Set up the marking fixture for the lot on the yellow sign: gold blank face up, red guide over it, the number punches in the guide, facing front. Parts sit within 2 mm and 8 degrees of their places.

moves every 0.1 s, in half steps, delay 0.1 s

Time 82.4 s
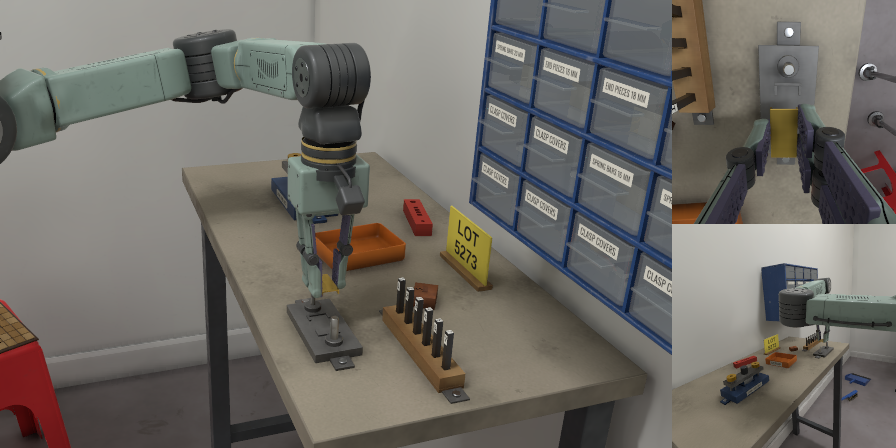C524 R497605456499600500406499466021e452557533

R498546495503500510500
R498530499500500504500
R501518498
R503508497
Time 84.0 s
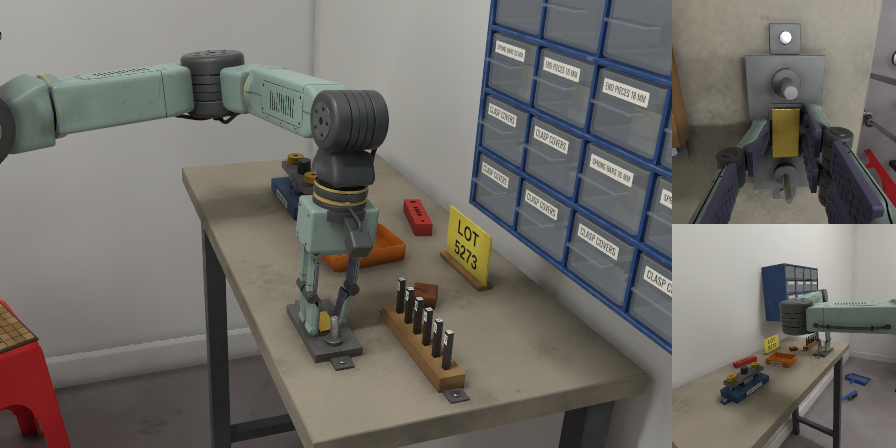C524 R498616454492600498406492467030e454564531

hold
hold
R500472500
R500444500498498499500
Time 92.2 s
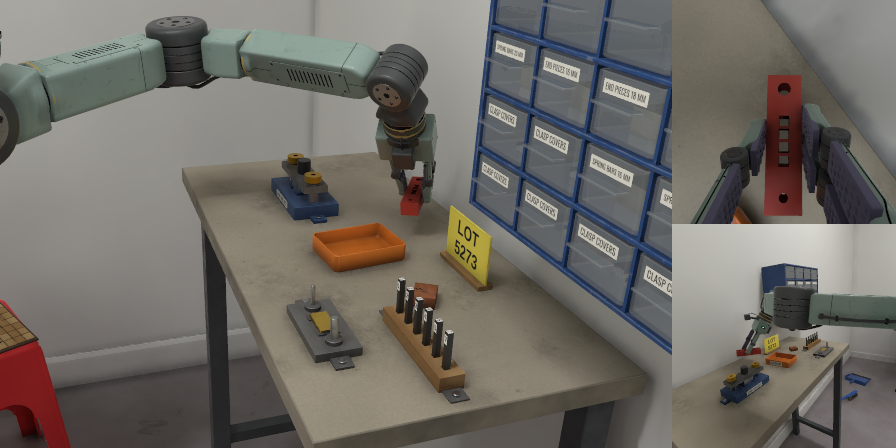C524 R533605539524582552595491471028e437554547

R478482468512534485500
R476482463513536488500
R475484460513536490500
R475486460513536490500
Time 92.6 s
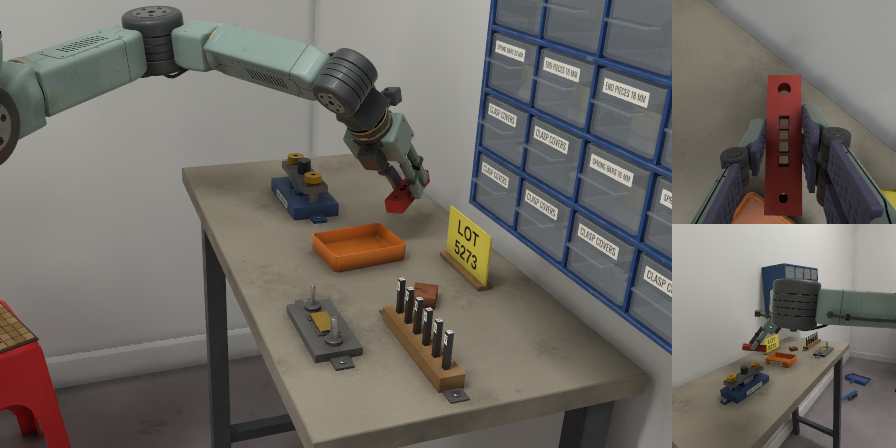C524 R527600531548572549581485443028e424552555

R475486460512536492500
R474486458514536492500
R472486457516538493500
R472490455515538495500
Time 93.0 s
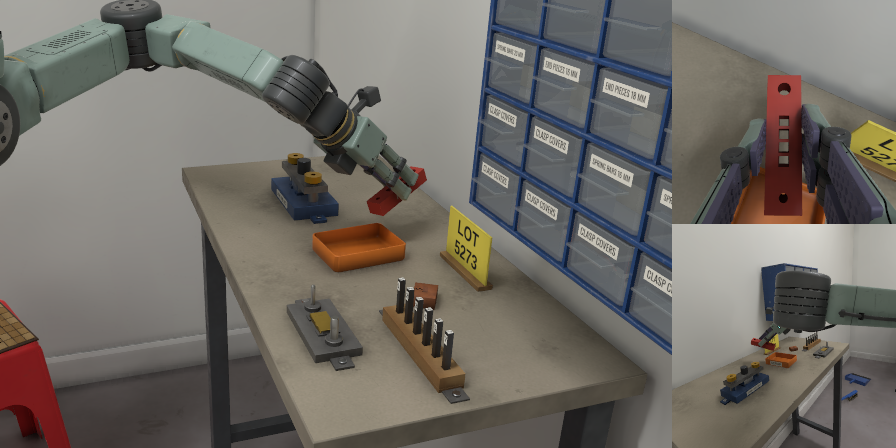C524 R522598523563565542565486425028e417550558

R472490455514538497500
R473490453514538497500
R473490453513538499500
R474492451513538501500
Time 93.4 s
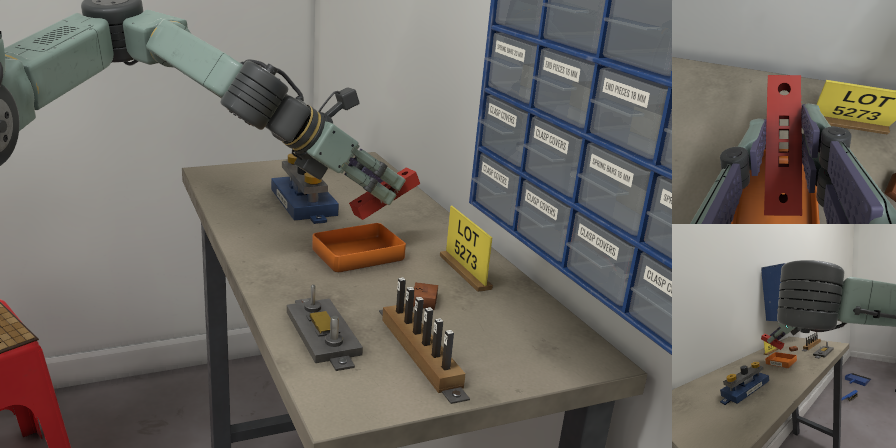C524 R516595512576559528538495408028e407548561

R474492451513538501500e470478501
R475494449512538502500
R473494449512538507500
R475496449512538509500
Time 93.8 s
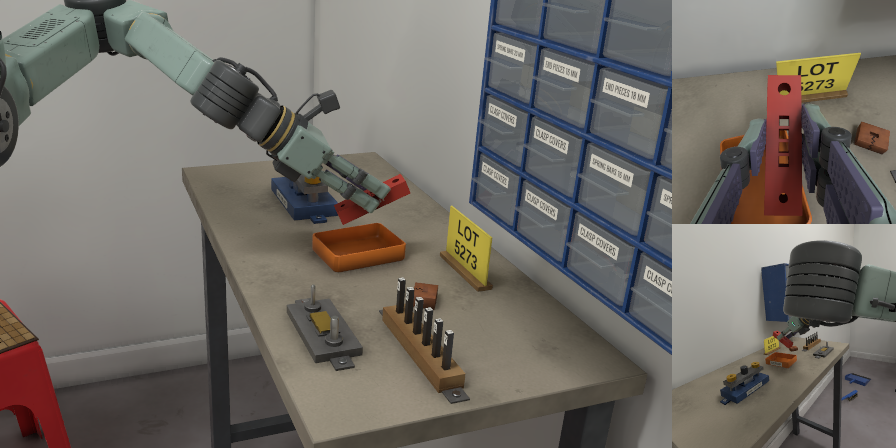C524 R511594503580558514515503401028e403545562

R474496451510538508500
R474498451509538510500e479460492
R476498452508538514500e488472493
R478498453507536516500e496492499
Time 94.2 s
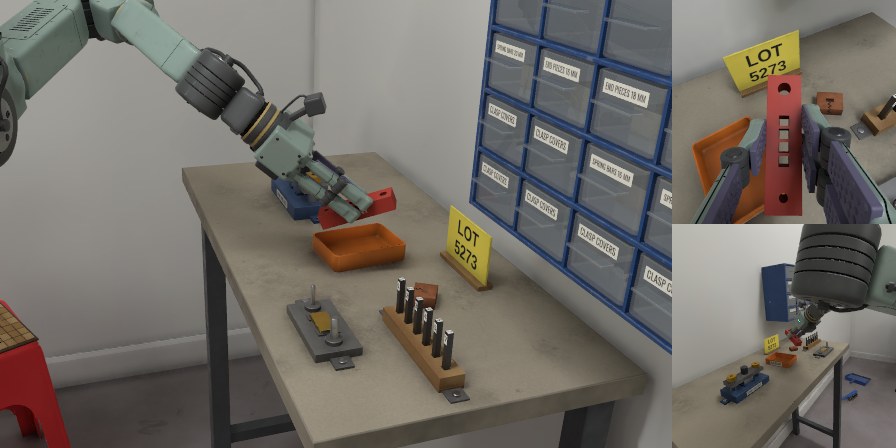C524 R505593492577564495484512402028e398537560

R479500453507536516500e506510502
R478502453506536517500e515514501
R478504453505536519500e519502496
R479504453506538517500
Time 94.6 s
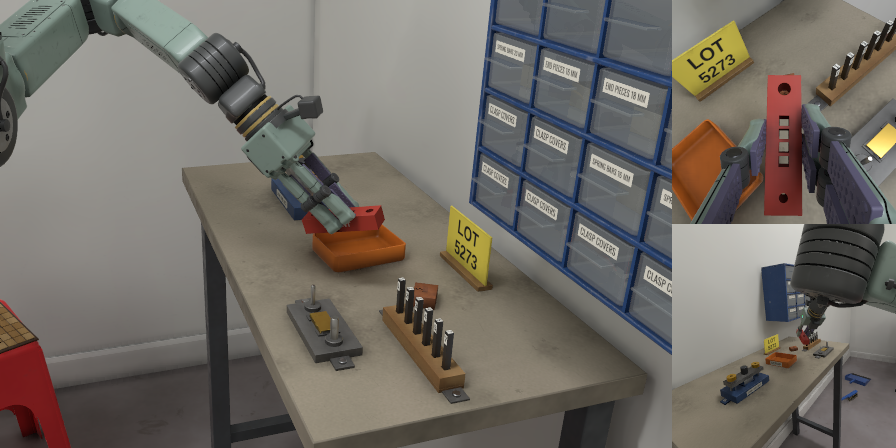C524 R501594483567572481461513409028e399538561

R480506452505538515500
R480508452506538513500
R480510452505540515500
R482508452503538514500
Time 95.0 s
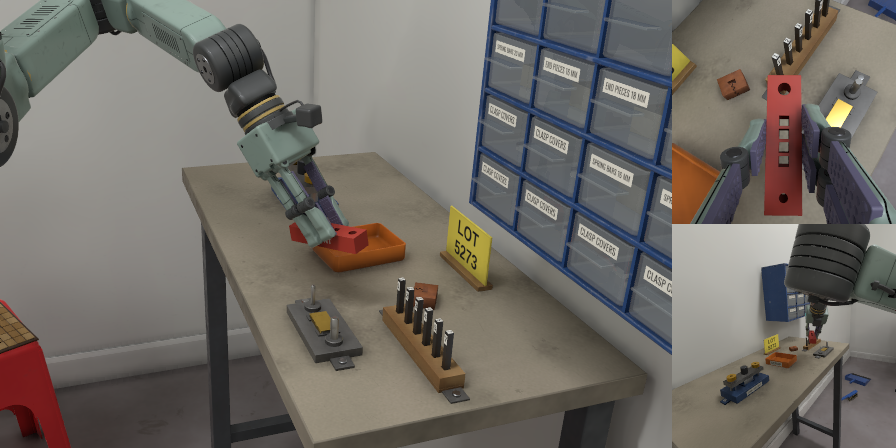C524 R496595472549581467434510426028e407538559

R482510452503538514500
R482512452504538512500
R484514453502538511500
R486514454503536510500
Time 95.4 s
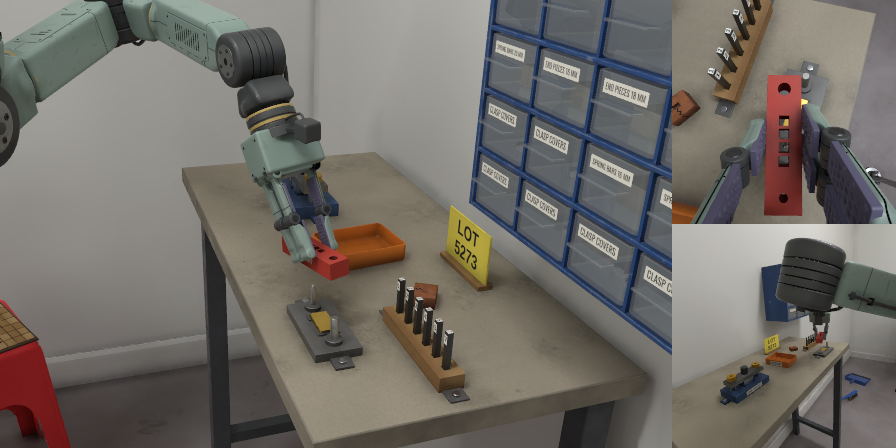C524 R492598462530585458415504447028e417543556

R487514461502532507500
R491516473500524504500
R496518488499514502500
hold
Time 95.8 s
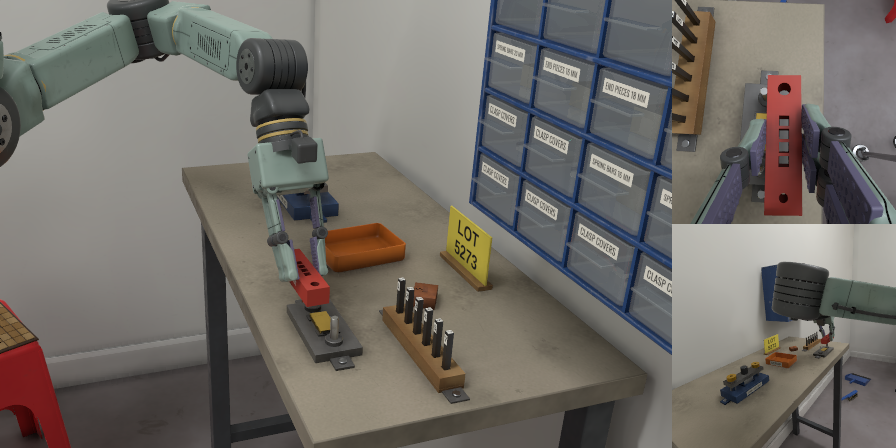C524 R490601455517587454406500465028e424548554

hold
R500500500
hold
R502500501
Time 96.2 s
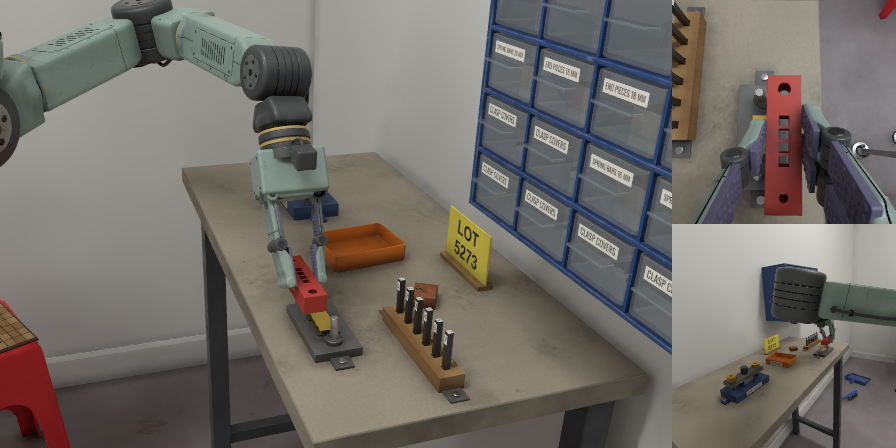C524 R490602454517587453406500467028e424548554

R517502500
R533506502
R534512500
R523514500
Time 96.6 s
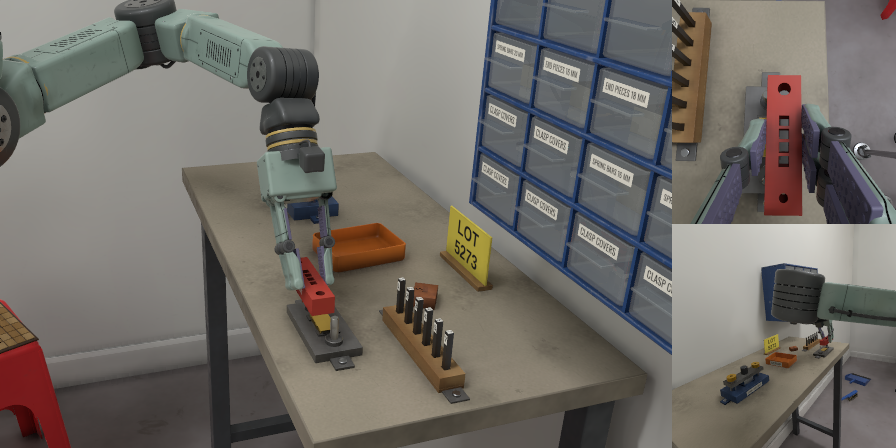C524 R495603455516587453406500467028e428550553

R513514501
R504516501
R500524500
R500530500
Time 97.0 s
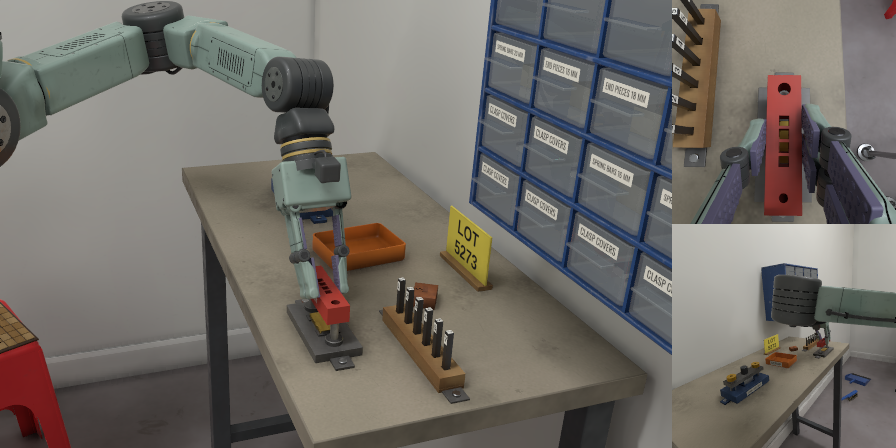C524 R497607455517587453406500466028e429551552

R500530500
R500526500
R498516499
hold
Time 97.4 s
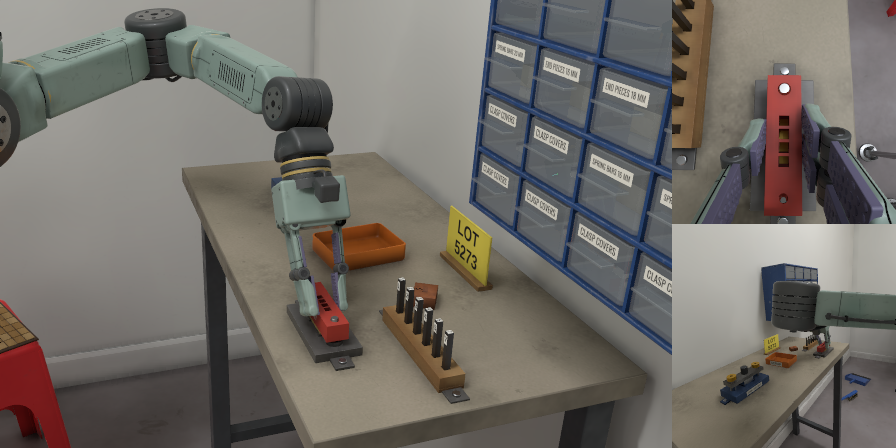C524 R497612455517587453406500466028e429554553

hold
hold
R500504500502500501510
hold
hold
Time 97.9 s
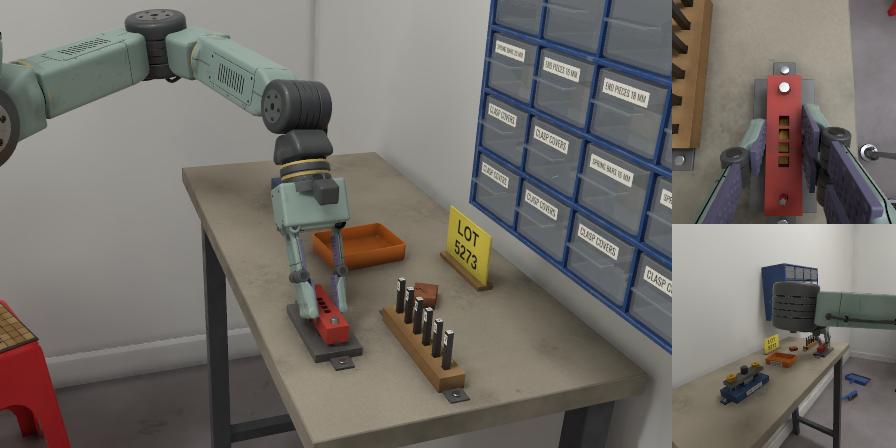C524 R497613455517587454406500466029e429553552

hold
hold
hold
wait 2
R500478500498496499500
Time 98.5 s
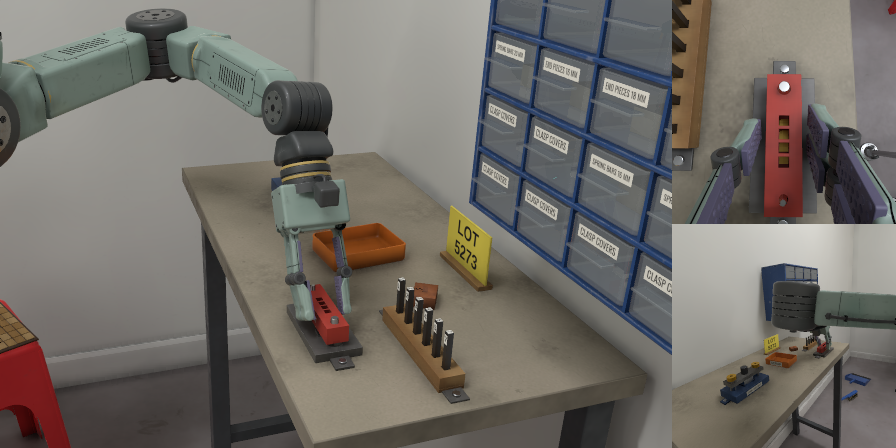C524 R497613455517587454406500466038e429553552

R500458500498492499500
R500458500494480498500
R501472498491470496500
R503480499488462493500
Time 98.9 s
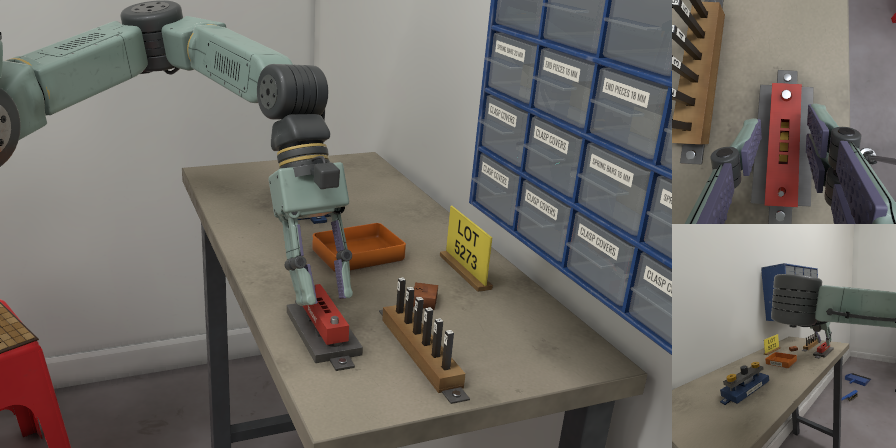C524 R497607455520586454408500460038e427550553

R503480499488462493500
R500480500490462494500
R501482498490462492500
R501482498491462490500
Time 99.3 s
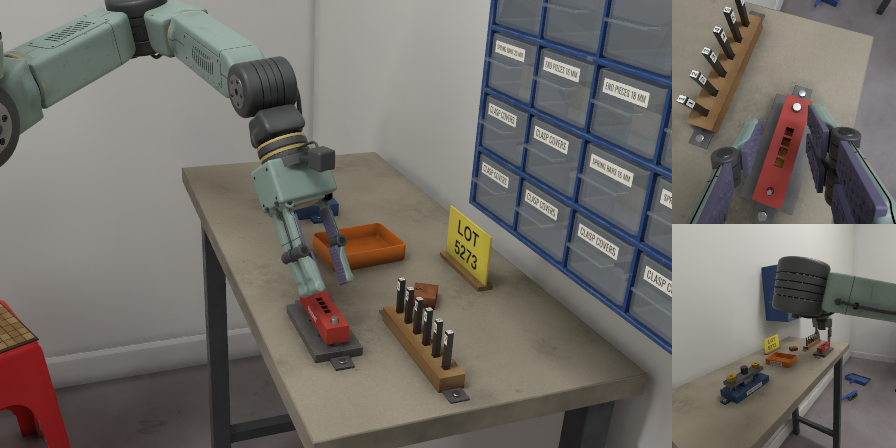C524 R497602454539581455425500434038e420542555

R500482496491462490500
R500482496493462491500
R500484496493462491500
R500484496494462489500
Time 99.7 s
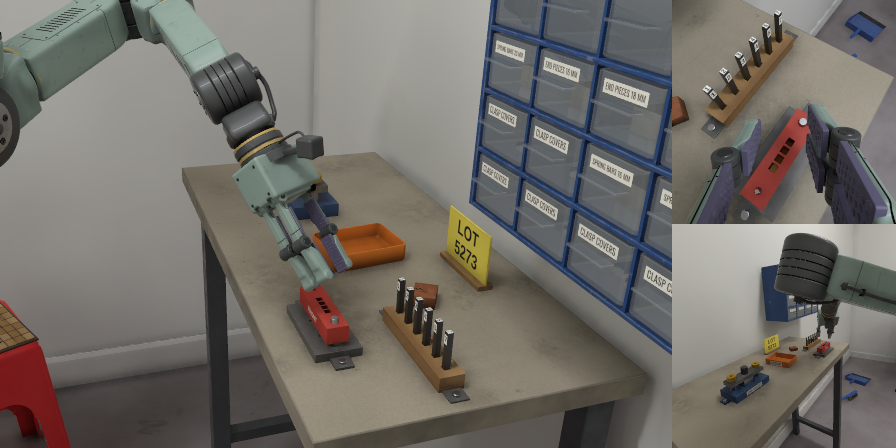C524 R497598454556575464445501416038e420537553

R498486495494462489500
R498486493494462489500
R498486493495460490500
R497486492498460489500
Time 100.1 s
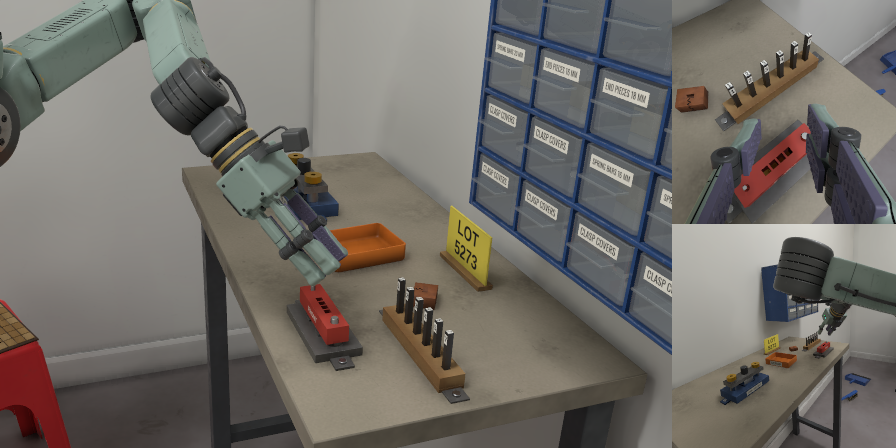C524 R497595452569568478470500405038e427538549

R497484492499460487500
R495486492499462487500e568496445
R495486492499462487500e573502438
R495488490501462487500
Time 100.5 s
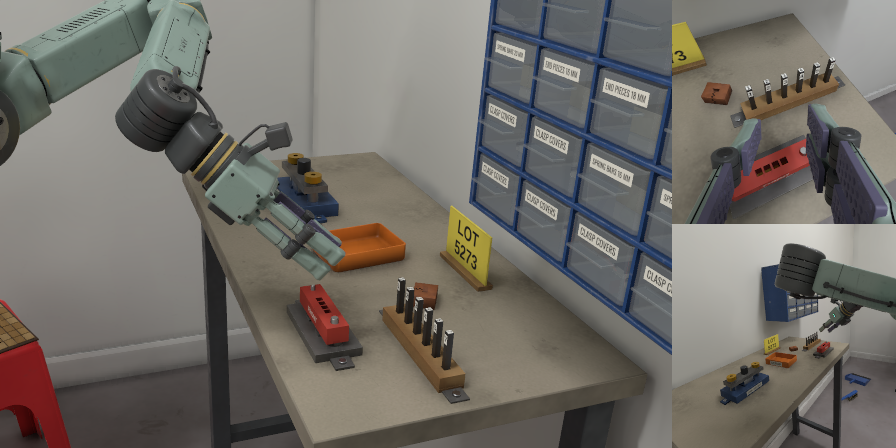C524 R496592451579561498497500400038e441537539

R495488490502462488500
R495488492502464490500
R497488492504468491500
R498492495503474493500
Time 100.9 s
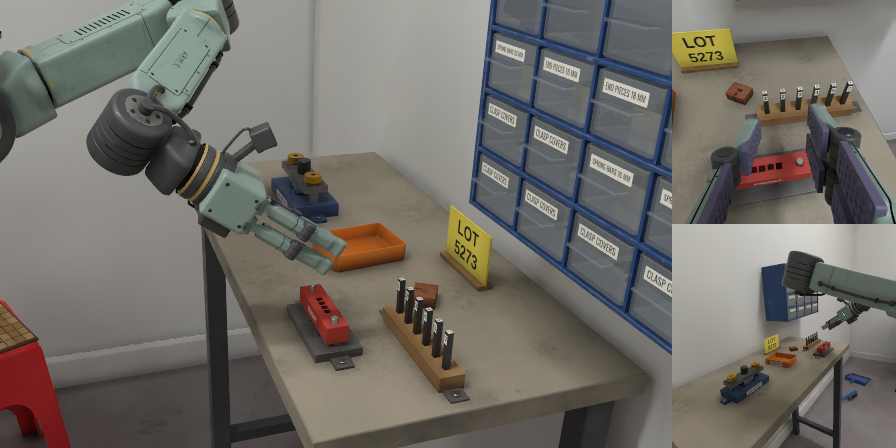C524 R495589449582554519523500403038e454534523

R498494495502484494500
R498496499501492498500
R498500499
hold
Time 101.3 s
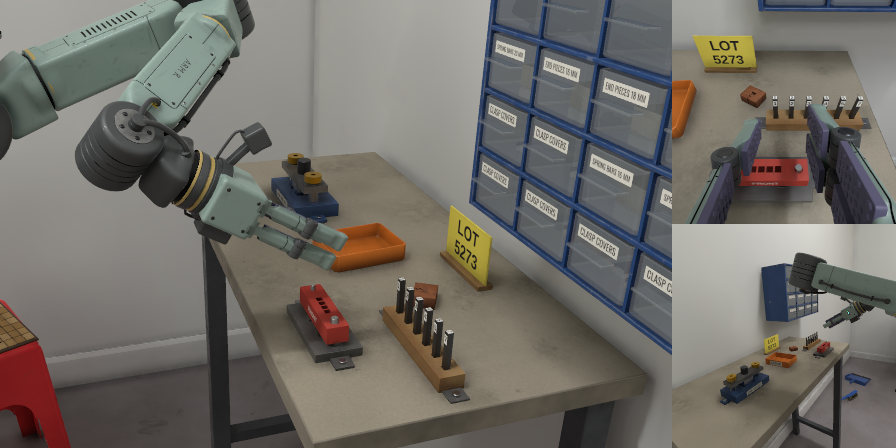C524 R495588448581552529533500406038e457534517

hold
R523506492499500504496
R548514482496500509488
R571520472496500516500
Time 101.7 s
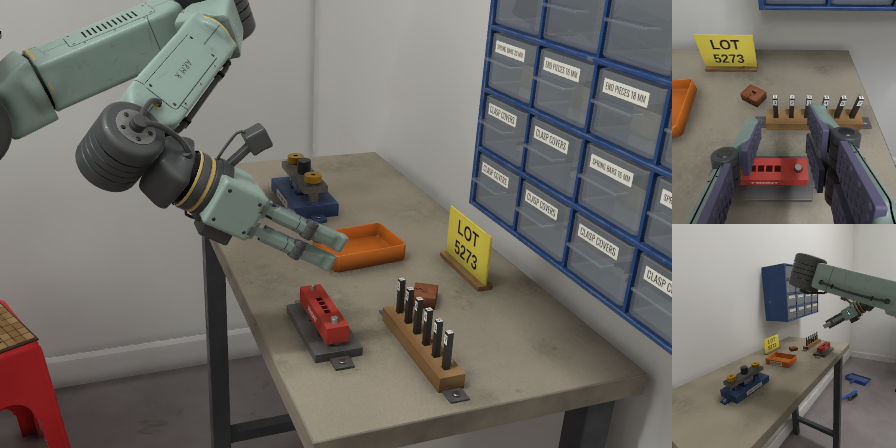C524 R498589447580553528534500406037e458535517

R580522465494500517485
R589522459494502517500
R587524463494502517494
R581524469494502515500
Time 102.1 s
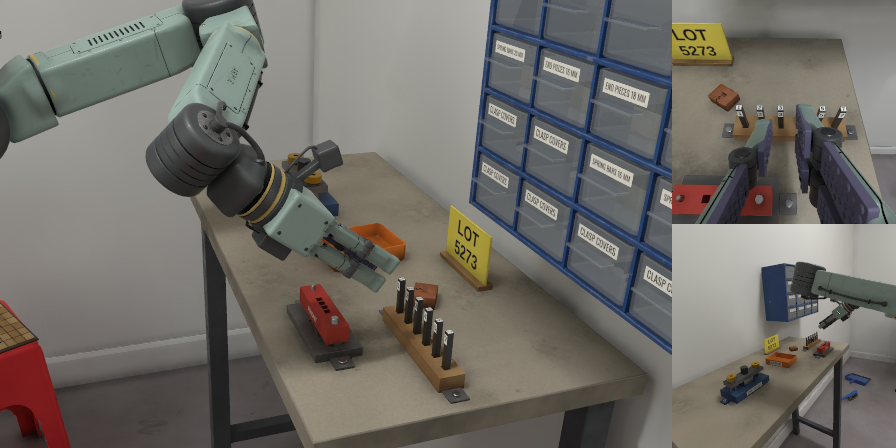C524 R515594440573564526534501406018e462541512

R570524474493502512500
R551522483495502507500
R532518495499502504500
R515510499
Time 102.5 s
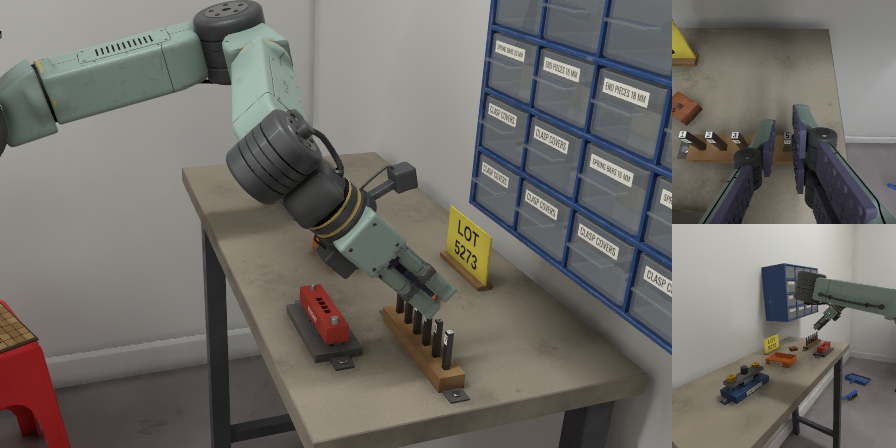C524 R528599436567570524534500406013e465545508

R504504500
hold
hold
R501512503
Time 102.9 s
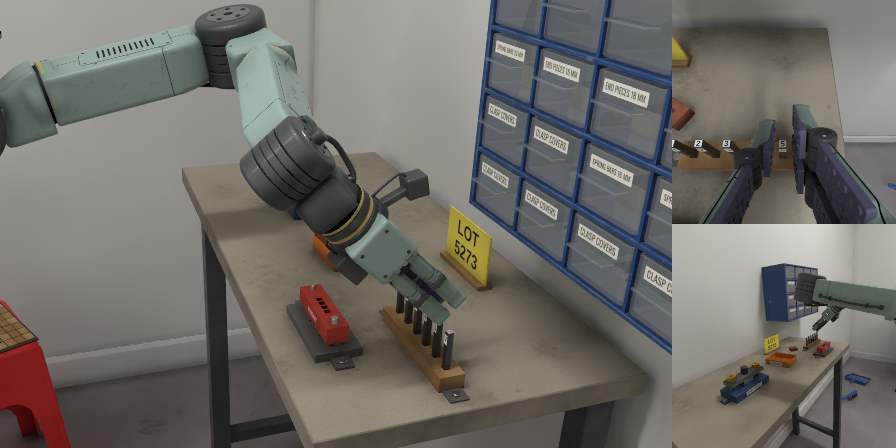C524 R529599436567570524533501406013e465545508

R503524503
R501526503
R500520500
R500512500
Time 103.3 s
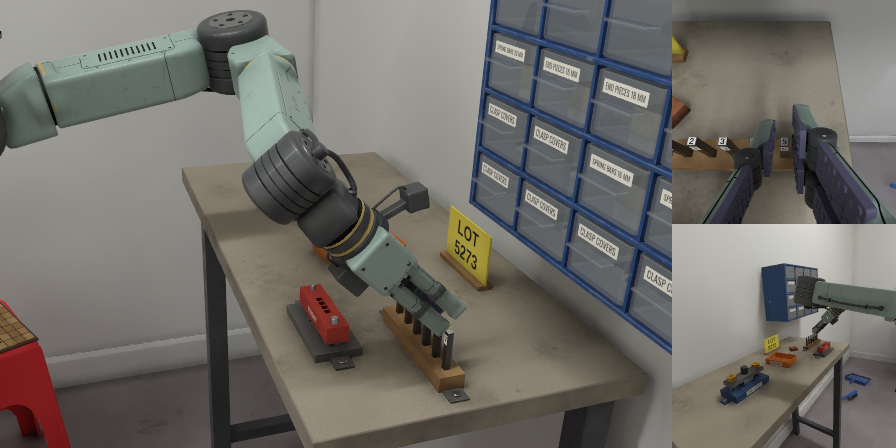C524 R529604436567570524533500406013e465548508

hold
R500500500
R500500500498500499487
hold
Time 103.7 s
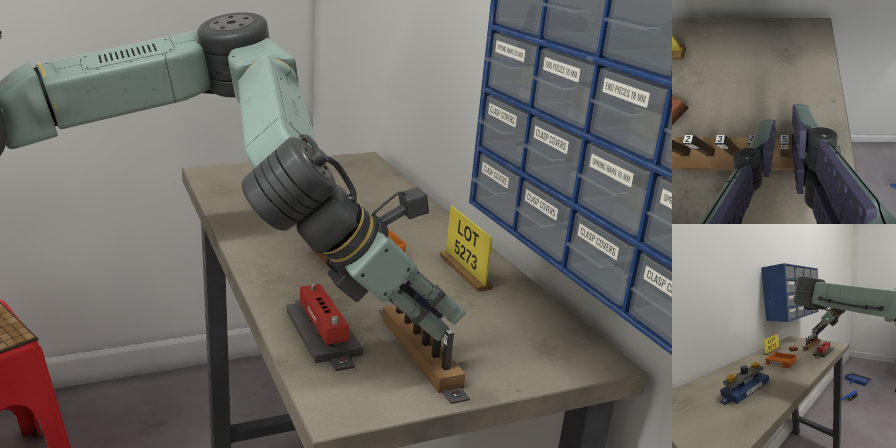C524 R529605436567570524533500406013e465548508

R500500500500500500500
hold
hold
hold
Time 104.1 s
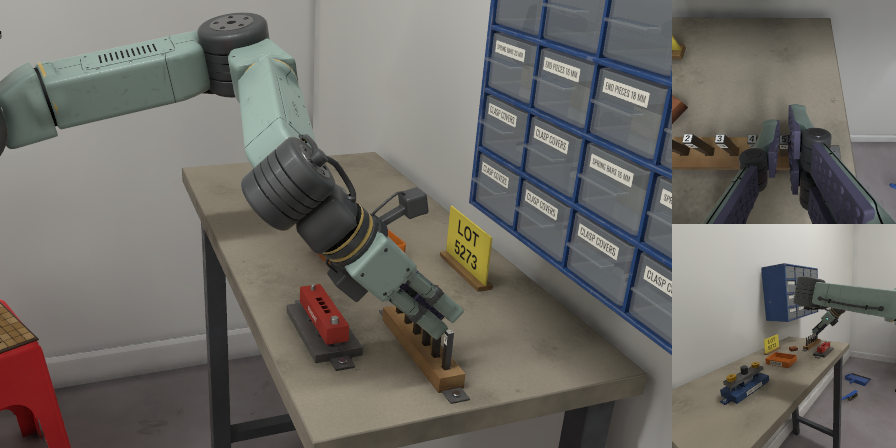C524 R529605436567570524533500406007e465548508

hold
hold
R500478500
R498458499
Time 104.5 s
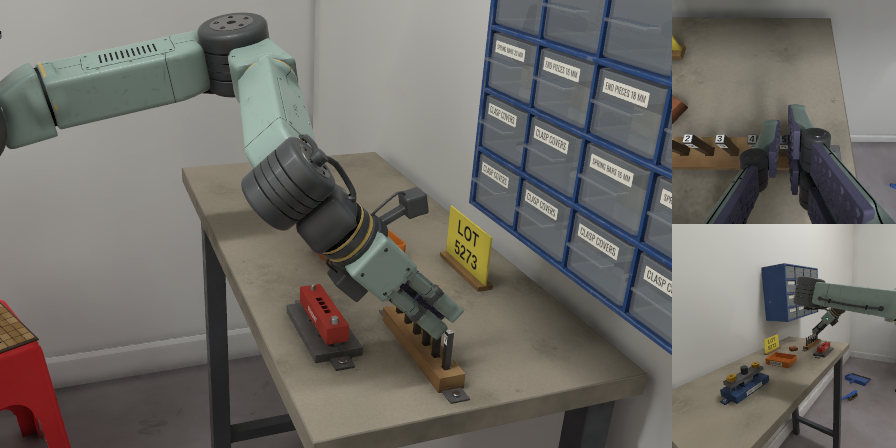C524 R529603436567570524533500406006e465548508

R491444496
R479448498
R454466519
R435486546e470476549
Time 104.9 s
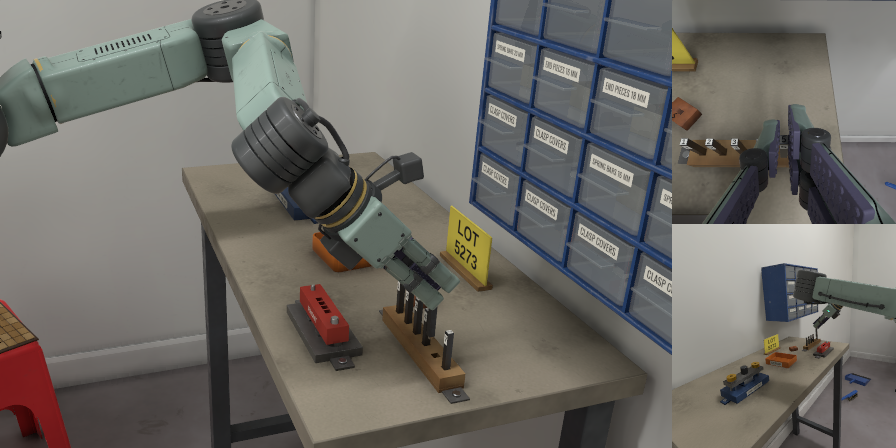C524 R524593437567570523533500406006e463542510

R436498572
R445502586
R456504586
R464502576
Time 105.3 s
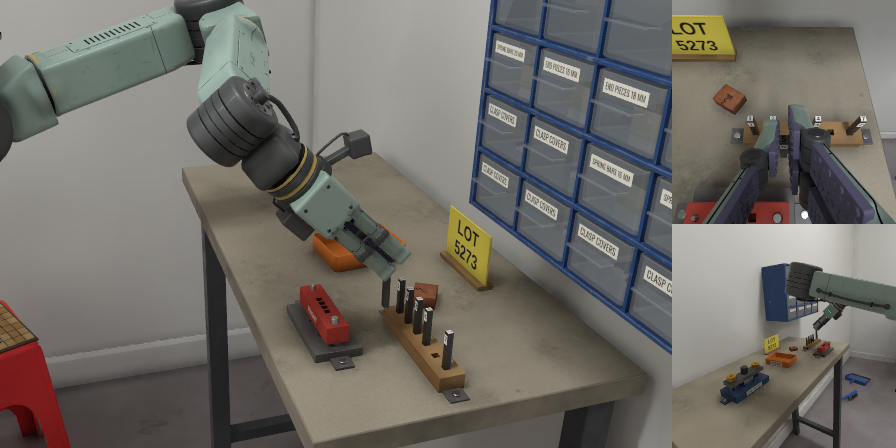C524 R512593453568570523533500405006e453540526

R473502558
R481502538
R490502520
hold
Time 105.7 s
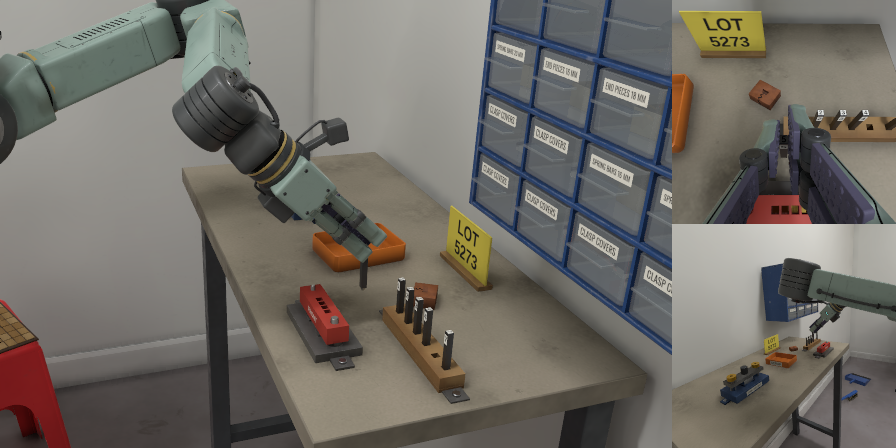C524 R508593461567570523533500406006e447540534

hold
hold
R475500492
R449500487
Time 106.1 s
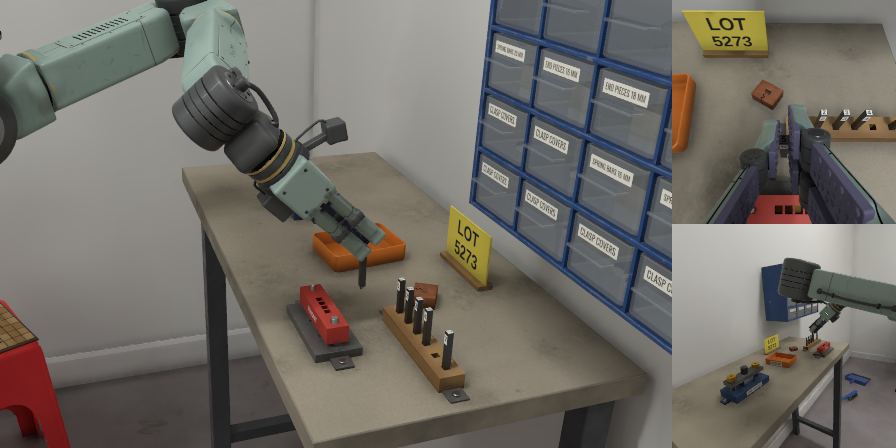C524 R507594461567570524533500406006e447539534

R441500486502500501500
R451504488
R467510491
R481514495
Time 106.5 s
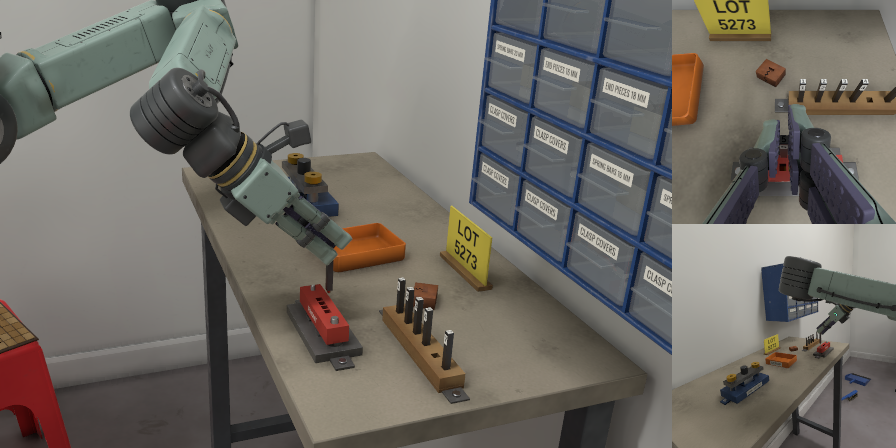C524 R496594458567570524533501406006e448539533

R490520498499500502500
R496524499
R500528500
R500528500
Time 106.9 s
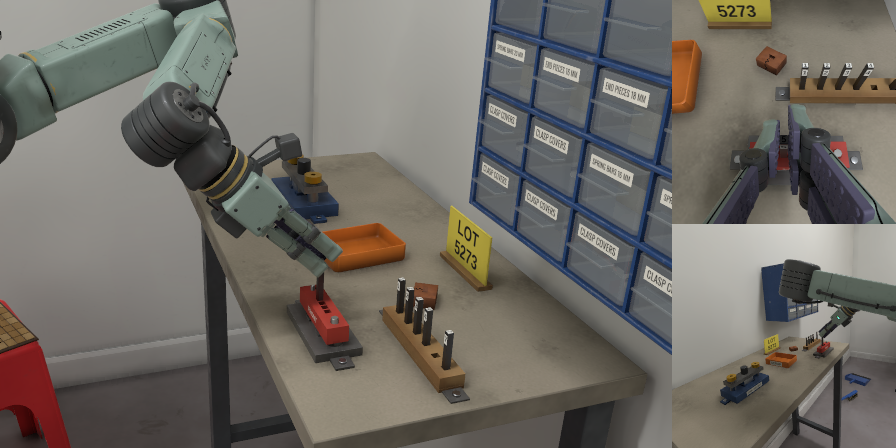C524 R495599458567571524533501406006e449541533

R500518500
hold
R500500500
hold
R500500500500500500510
R500500500500500500506
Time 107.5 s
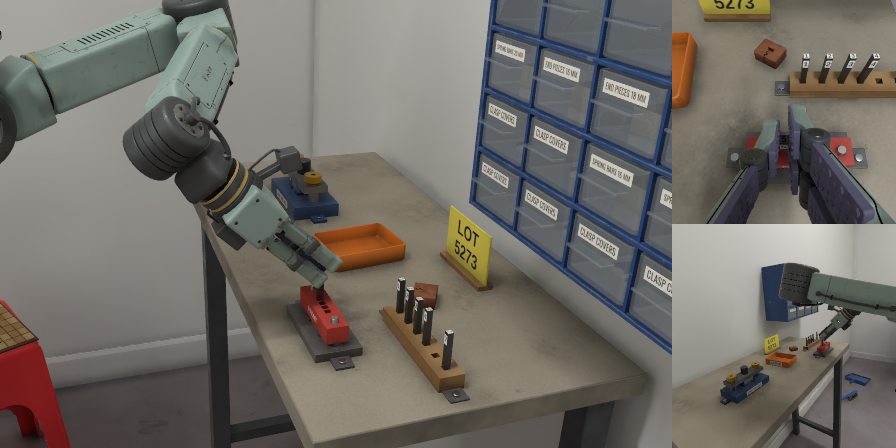C524 R495602458567571524533501406006e449542532

hold
hold
hold
hold
R504478500
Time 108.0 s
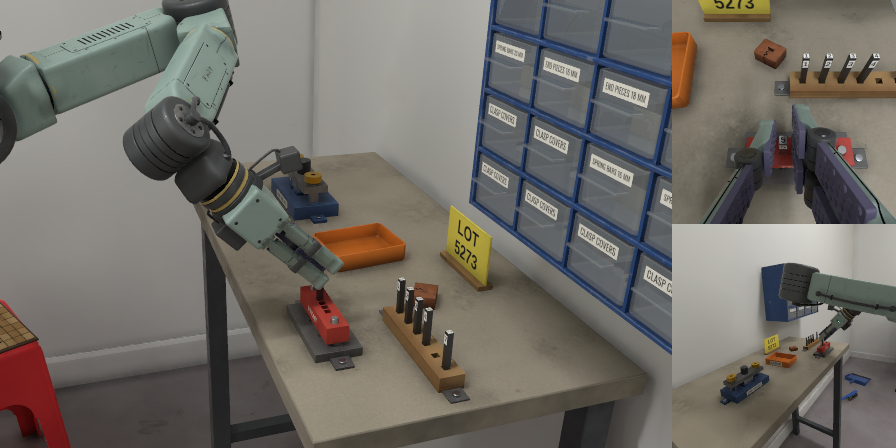C524 R495602458567571524533501406013e449542532

R514460497
R543458493499500502500
R571472489
R589488485499500502500
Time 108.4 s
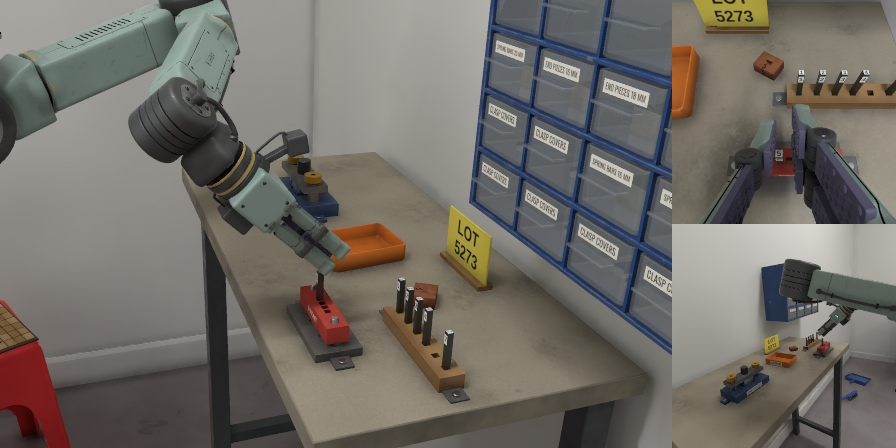C524 R501595457566571524533501406013e449539531

R591500486497500501500
R580510486
R564520490
R536524495
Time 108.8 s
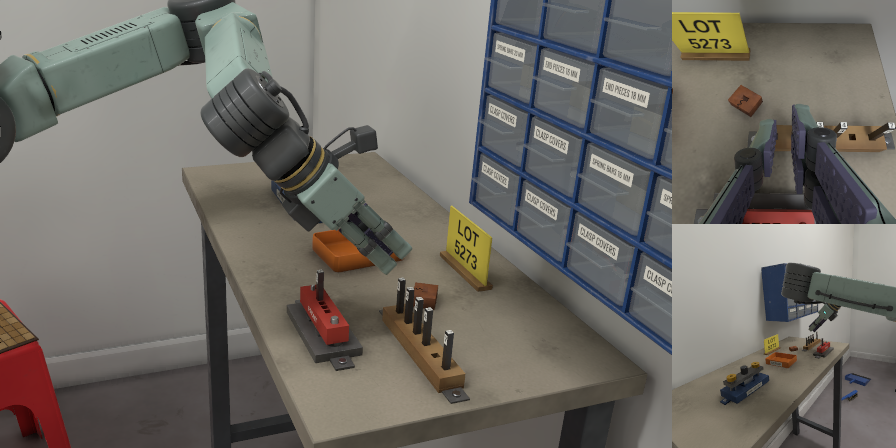C524 R519595454565572523533500406013e454542526

R514526497
R503518499
hold
hold
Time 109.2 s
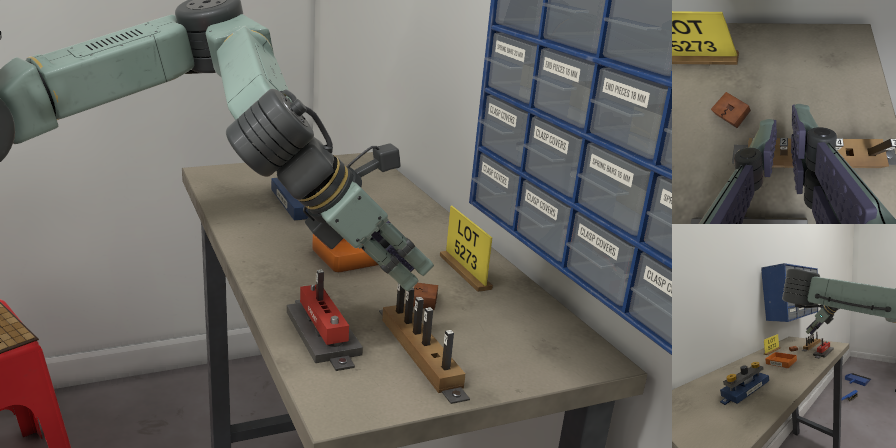C524 R522599454565572523533500406013e455544526

hold
R504512501
R506524502
R504528501
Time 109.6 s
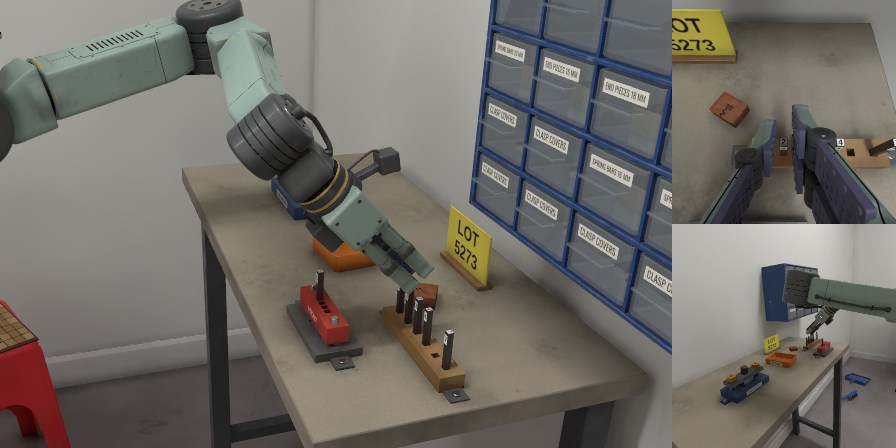C524 R523602454566572523533500406013e455546526

R502522501
R500512500
hold
hold
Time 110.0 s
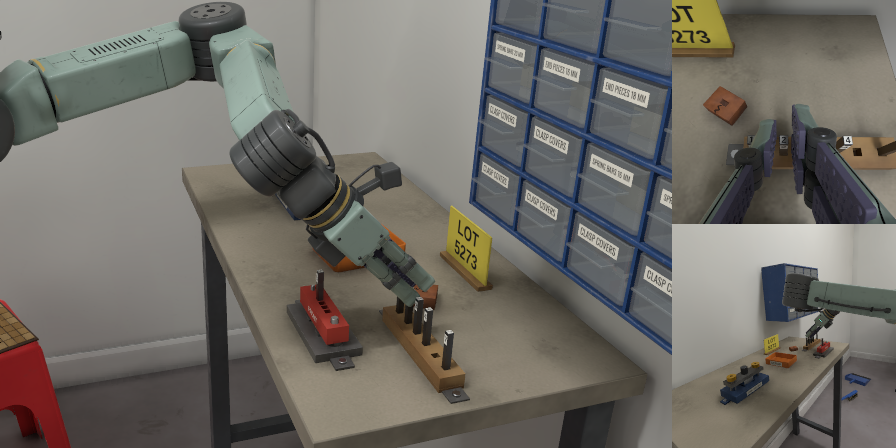C524 R523605454566572523533500406013e456547526

R500500500500500500487
hold
hold
hold
hold
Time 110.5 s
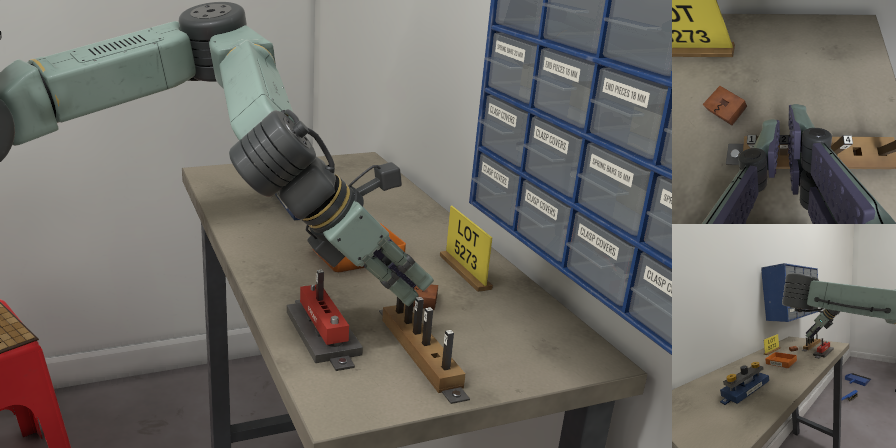C524 R523605454566572523533500406007e456547526

hold
hold
hold
R500478500
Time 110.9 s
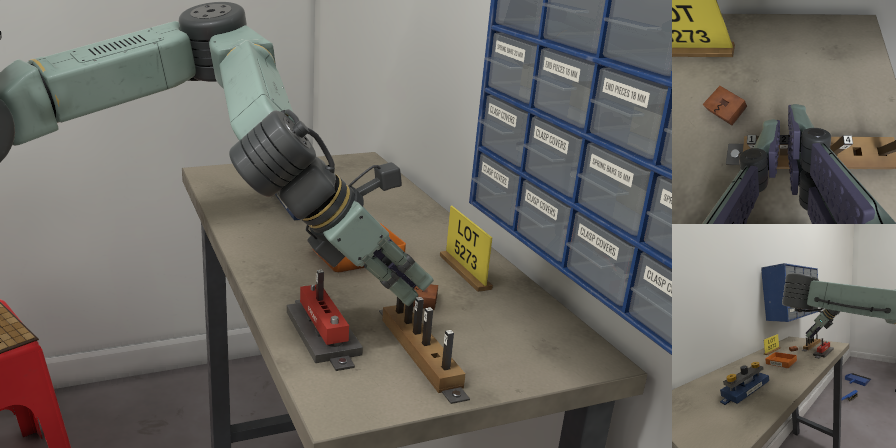C524 R523605454566572523533500406006e456547526

R498458499
R490444498
R477448498
R455466511
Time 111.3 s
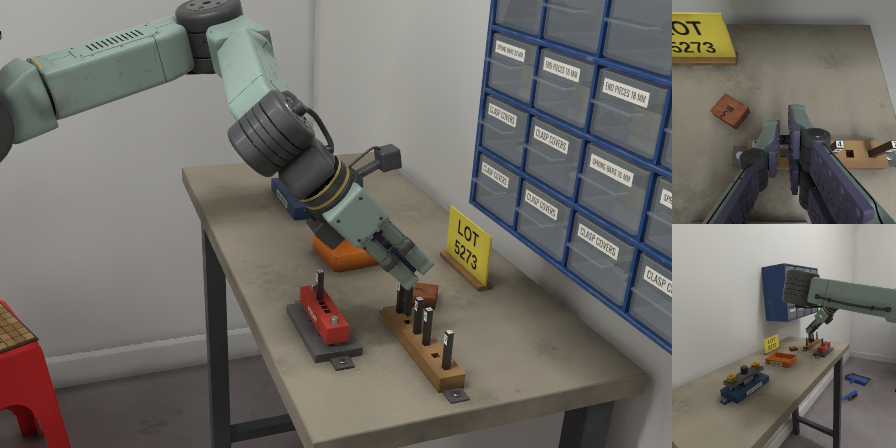C524 R521596454566572523533500406006e454542526

R437488523
R444498528
R462500522e477486521
R483502511e488490508
